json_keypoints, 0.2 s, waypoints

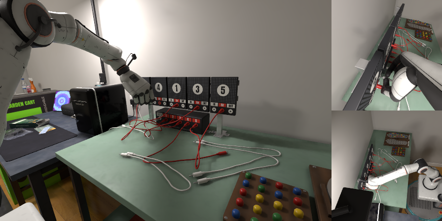R 733 204 900, 40 23 -89, -3 -97 -26, 0, tips 25 53 155, 26 79 157, 9 64 91, -14 61 81, -31 59 74. Base. Camera 125 -385 1097, 77 58 -28, 59 -81 -6
{"arm": {"points": [685.1, 176.7, 1006.3, 733.6, 213.4, 902.3, 733.1, 194.0, 897.2], "thumb": [24.8, 52.8, 154.7], "index": [26.2, 79.2, 157.0], "middle": [9.3, 63.6, 90.7], "ring": [-14.4, 60.5, 80.9], "little": [-30.8, 58.7, 73.7]}, "base": [0.0, 0.0, 0.000]}

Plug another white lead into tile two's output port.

{"arm": {"points": [685.6, 177.5, 1007.8, 734.1, 214.1, 903.8, 733.5, 194.8, 898.7], "thumb": [25.1, 56.0, 153.5], "index": [26.9, 74.5, 154.3], "middle": [9.3, 63.6, 90.8], "ring": [-14.5, 60.6, 80.3], "little": [-30.7, 58.7, 73.2]}, "base": [0.2, 0.0, 0.000]}
